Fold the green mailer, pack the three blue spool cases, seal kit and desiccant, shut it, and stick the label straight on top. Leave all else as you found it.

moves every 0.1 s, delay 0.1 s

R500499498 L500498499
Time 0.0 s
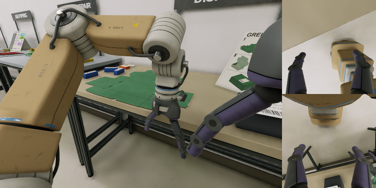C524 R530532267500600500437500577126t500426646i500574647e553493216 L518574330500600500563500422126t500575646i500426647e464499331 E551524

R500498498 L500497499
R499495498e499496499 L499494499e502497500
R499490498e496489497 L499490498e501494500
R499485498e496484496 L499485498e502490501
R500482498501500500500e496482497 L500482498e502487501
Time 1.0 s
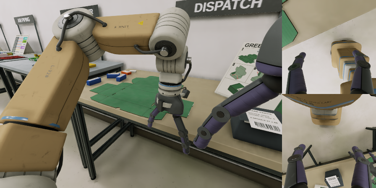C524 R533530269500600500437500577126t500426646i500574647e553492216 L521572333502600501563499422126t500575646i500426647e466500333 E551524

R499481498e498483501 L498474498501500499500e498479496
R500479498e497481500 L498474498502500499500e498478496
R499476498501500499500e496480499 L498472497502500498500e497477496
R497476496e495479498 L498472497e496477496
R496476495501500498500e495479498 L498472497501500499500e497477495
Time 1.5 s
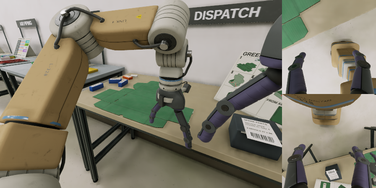C524 R535530270501600501436500577126t500426646i500574647e554492216 L523569334505600503563500423126t500575646i500426647e466499332 E551524

R497475496e495479498 L499473497501500499500e498477496
R497476496502500499500e496479498 L499474497502500498500e497478497
R497475496502500499500e496479498 L498472498e496478497
R497474495501500498500e496479498 L498471497501500499500e497477496
R497476495501500498500e496479498 L498474497501500499500e498478497
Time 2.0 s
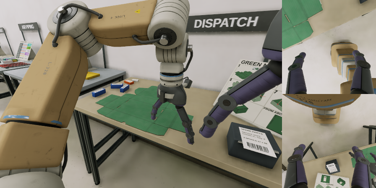C524 R535528271504600503436500577126t500426646i500574647e553491215 L524565335507600505563500423126t500575646i500426647e466498331 E551524

R497476496e496478498 L498475497501500499500e497478497
R496474496501500499500e496478498 L498472497501500499500e497477497
R496474496501500499500e496478499 L498472497501500499500e497477497
R497475495501500499500e497479499 L499473497501500499500e497477497
R498477496501500499500e497479499 L499474498501500499500e498478497
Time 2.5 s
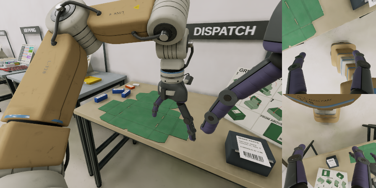C524 R535527271506600505437500577126t500426646i500574647e552490215 L525564336509599507563500423126t500575646i500426647e465497331 E551524

R498476496501500499500e497479499 L499473498501500499500e497478497
R497475496501500499500e497479499 L498473497501500499500e497478498
R497475496501500499500e497479499 L498474497501500499500e497478498
R497476496501500499500e497478499 L499474498501500499500e498478498
R497475496501500499500e497478499 L499473498501500499500e498477498
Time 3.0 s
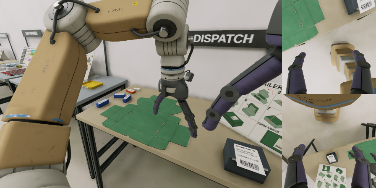C524 R535525271508600506436500577126t500426646i500574647e552489215 L526561337511599508563500423126t500575646i500426647e465496331 E551524

R498475496e497478499 L499473497501500499500e498477498
R498476497501500499500e498479499 L498474497e498478498
R498477497e498480500 L498476497501500499500e499479498
R498477497e498480500 L499475498e499479498
R498477496501500499500e499480500 L499475498e499478498
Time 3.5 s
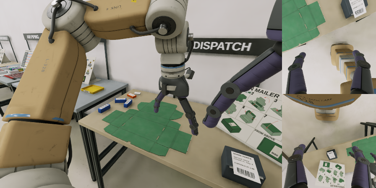C524 R536525271509599507437500577126t500426646i500574647e551489214 L527560337513599510563500423126t500575646i500426647e465495330 E551524

R499478496e498479500 L499477498e499479500
R499483497e498479500 L499482497501500499500e499482502
R499487498e499485500 L499487498e500487502
R499492498e500492501 L499491498e501493501
hold
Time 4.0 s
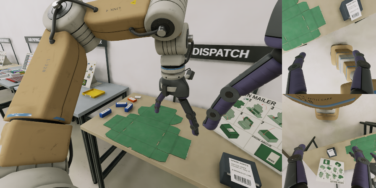C524 R536526271510599508437500577126t500426646i500574647e551488214 L527561338513599510563500423126t500575646i500426647e465496331 E551524

hold
hold
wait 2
L500498499
hold
hold
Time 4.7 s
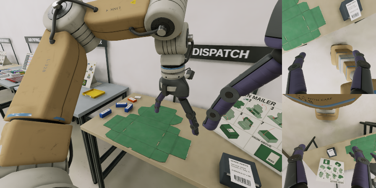C524 R536526271510599508437500577126t500426646i500574647e551488214 L527561338513599510563500423126t500575646i500426647e464496331 E551524

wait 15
R499499498500502501500
R498500497500505503500
R496501497500510506500
R494502498499516509500
R492503498497521512500
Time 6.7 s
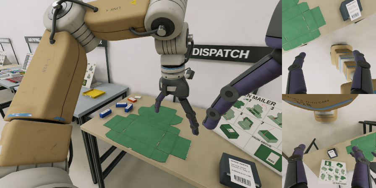C524 R534526271504600507445497584126t500426646i500574647e553488213 L527561338513599510563500423126t500575646i500426647e465496331 E551524

R491504499496527515500
R490504500494533517500
R489503502492538518500
R489502504490543519500e520505501
R490501507487547521500
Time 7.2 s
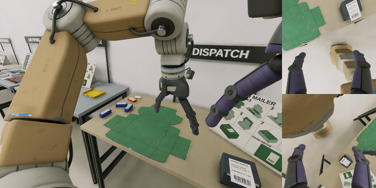C524 R528529272477597501503500600126t500426646i500574647e560489213 L527561338513599510563500423126t500575646i500426647e464496331 E551524

R493501511484551522500
R496502515480555522500
R500504518475558523500
R505506521472560523500
R512509523469561523500
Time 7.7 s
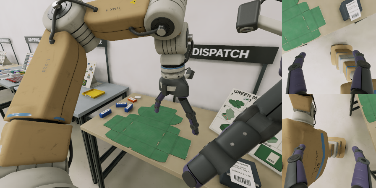C524 R525530281443582507575548546126t500426646i500574647e574492211 L527560338513599510563500423126t500575646i500426647e464496331 E551524

R519515525465564523500
R526521524463565523500
R532527521462564523500e526512492
R537534517461564523500
R542540511462563522500
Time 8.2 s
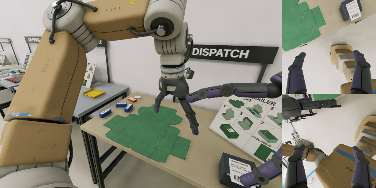C524 R538542295434568533528562427126t500426646i500574647e588499207 L527561338513599510563500423126t500575646i500426647e464496331 E551524

R545545504463561521500
R547549497464560519500
R548551490466558517500
R549552482469557515500e522520490
R547551475473555513500e521521489
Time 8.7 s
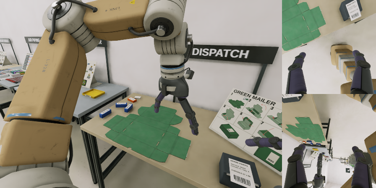C524 R563568295456575549424498435126t500426646i500574647e601509201 L527561338513599510563500423126t500575646i500426647e464496332 E551524

R546549469475553510500e517518489
R543545465478550507500e514517491
R540540463482546505500e513517491
R537536462485543503500e512516491
R533530463488538501500e509514493
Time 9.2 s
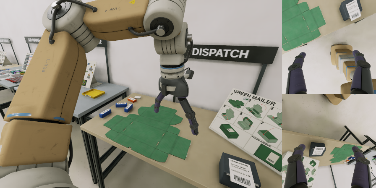C524 R587593279487589543407473526126t500426646i500574647e609518195 L527560338513599510563500423126t500575646i500426647e464496332 E551524

R530524465490534499500e508513493
R526519467492530498500e507512494
R521515472494524498500e505509496
R518511476496520498500e504507496
R514509480497516497500e504508497
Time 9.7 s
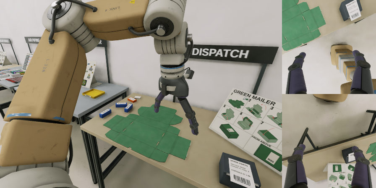C524 R603605261509595531436482575126t500426646i500574647e613524191 L527560338513599510563500423126t500575646i500426647e464496332 E551524

R510505485498512497500
R506503490499508498500
R502500495
hold
hold
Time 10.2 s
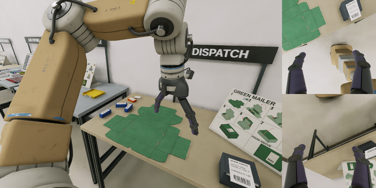C524 R607607256516595527448485584126t500426646i500574647e614525190 L527560338513599510563500423126t500575646i500426647e464496332 E551524

hold
hold
hold
R499498498
hold
R499498499
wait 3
L498497501500498500500
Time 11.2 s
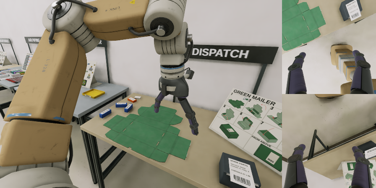C524 R607607256516595527448485584126t500426646i500574647e614525190 L527561338513599510563500423126t500575646i500426647e464496332 E551524

L496495504500496498500
L493492508500493497500e490498499
L489490512501489496500e486497497
L487488516501485494500e482497498
L484487519500483492500e478499499
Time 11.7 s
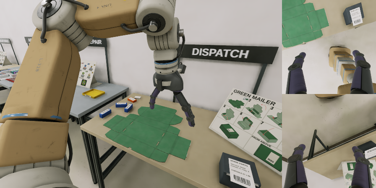C524 R607607256516595527448485584126t500426646i500574647e614525190 L523557344518597513575495434126t500575646i500426647e457495331 E551524

L481485521499481491500e474500498
R499499499 L478484522498478490500e471502497
L475484522497475488500e467504497
L473486523496474487500e464508497
L471488522494473485500e462512497
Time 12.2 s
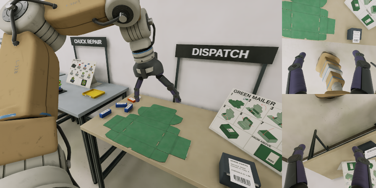C524 R607607256516595527448485584126t500426646i500574647e614525190 L511549356531593518592475471126t500575646i500426647e439497330 E551524

L471491521491472483500e462516497
L473494519489472482500e463521498
L475498516486472481500e464527500
L480502513483473480500e467532502
L488506511482476479500e471537505
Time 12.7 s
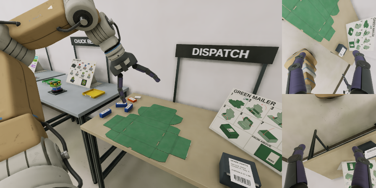C524 R607607256516595527448485584126t500426646i500574647e614525189 L499547366553583518578444527126t500575646i500426647e418510329 E551524

L497509509480479478500e477543509
L509509506479482477500e486547513
L523509503479486477500e496552518
L539506498479490477500e509554524
L552503491478494478500e523552527
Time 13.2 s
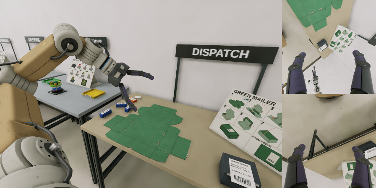C524 R607607256516595527448485584126t500426646i500574647e615525189 L508552370579560509538439569126t500575646i500426647e413537337 E551524

L565505482474497481500e540553532
L568510473471499488500e546538528
L566516466470501496500e547521522
L557527462470501504500e544511517
L547532461472501509500e540506512
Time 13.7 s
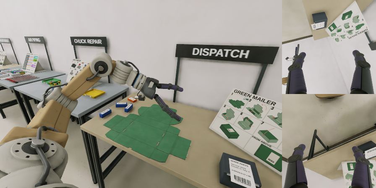C524 R607607256516595527448485584126t500426646i500574647e614525189 L542560355587546484529479594126t500575646i500426647e435554350 E551524

L540535461474500512500e538500510
L536536460477499516500e540497507
L532537460481498518500e541491506
L526536463484497519500e539489503
L519535467488496520500e537486500
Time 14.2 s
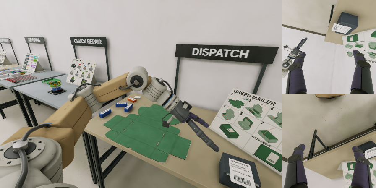C524 R607607256516595527448485584126t500426646i500574647e614525189 L561580334573558464525525593126t500575646i500426647e456551354 E551524

L514535473491494520500e536482500
L509534479495493520500e534480497
L504532487498492518500e529480495
L501530494500490517500e527478493
L498526500502489517500e526476492
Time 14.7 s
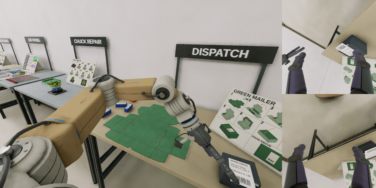C524 R607607256516595527448485584126t500426646i500574647e614525189 L565599325554577467501539592126t500575646i500426647e472541352 E551524

L496523506504489515500e524478491
L494519511505489513500e520481491
L493516515506488511500e518480490
L492512517506488510500e516481490
L492508518506490508500e514483490
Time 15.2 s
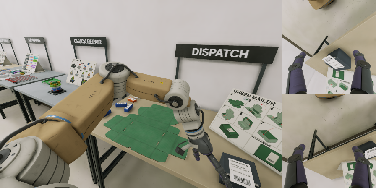C524 R607607256516595527448485584126t500426646i500574647e614525189 L562610332540590483473529592126t500575646i500426647e481530348 E551524

L493505518507491507500e513484490
L493502517506492505500e510488492
L494501515505493504500e507491494
L495500512504494503500e508493494
L496499508503496502500e507495495
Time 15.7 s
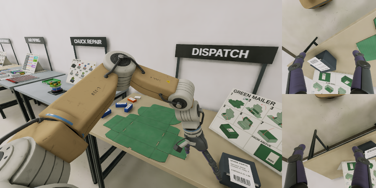C524 R607607256516595527448485584126t500426646i500574647e614525189 L559612342533595497458517589126t500575646i500426647e484523344 E551524

L497499504502498501500
hold
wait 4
L499497498
hold
hold
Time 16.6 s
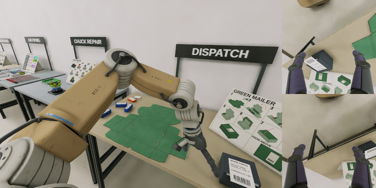C524 R607607256516595527448485584126t500426646i500574647e614525189 L558612343532595499456515589126t500575646i500426647e485522344 E551524

hold
R499508499t500511500i500489500
R499517499t500512500i500488500
R499513499t500511500i500489500 L499499499
Rt500507499i500490499
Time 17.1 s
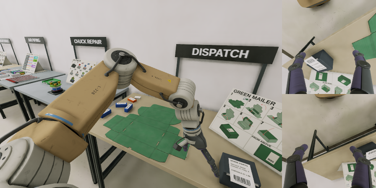C524 R607612256516595527448485584110t500436646i500563647e614528190 L558612343532595499456515588126t500575646i500426647e485522344 E551524

R499498499500500500500t500506500i500489500
R499498499t500505500i500489500
Rt500506500i500488499
Rt500507500i500489496 B503504504
Rt500508500i500488490 B509512512
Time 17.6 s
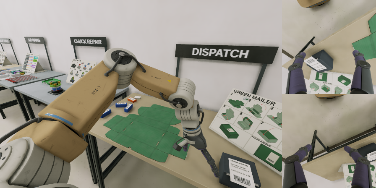C524 R606612256516595527448485584084t500446646i500546646e615528192 L558612343532595499456515588126t500575646i500426647e484522345 E551524

R499499501t500508500i500487485 B515521521
Rt500508497i500490488 B520529529
Rt500508493i500497493 L498499502500499500500 B525537537
Rt500508490i500498498 B528543544
Rt500511487 B532548549
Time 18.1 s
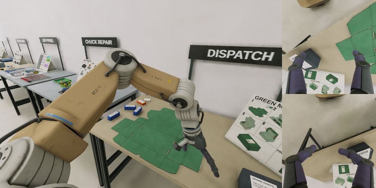C524 R606612256516595527448485584055t500460641i500531631e614528196 L558612343531595500455515588126t500575646i500426647e482522347 E551524

Rt500511495i500493498 B536553554
Rt500498501i500499500 B537556556
Rt500498499 B537558557
Rt500500495 B537557556
Rt500504495i500501500 B537556557
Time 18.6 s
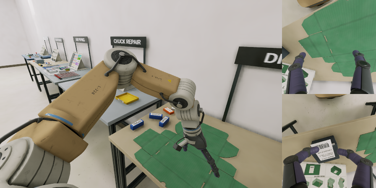C524 R606612255516595527448485584046t500466634i500529630e614528196 L558612343531595500455515588126t500575646i500426647e481522347 E551524

Rt500505499i500492497 B535553554
Rt500501500i500501500 L499499499 B532548548
Rt500503499i500497500 B529543543
Rt500499499i500504501 B525536537
Ri500503501 B519528528
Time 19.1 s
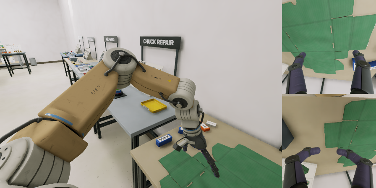C524 R606612255516595527448485584039t500471630i500526630e615528193 L558612343532595499455515588126t500575646i500426647e483522345 E551524

B513519519
B507511511
hold
hold
hold
